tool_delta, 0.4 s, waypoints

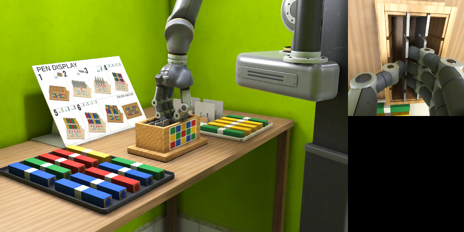R -4 322 1298, -8 100 6, -80 -10 60, 0, tips 0 -12 175, 30 10 178, 0 10 178, -30 11 178. Base. Camera 433, 0 24 97, 100 0 0

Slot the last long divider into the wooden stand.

R500500500500500500506t500496500i500504500m500504500r500504500
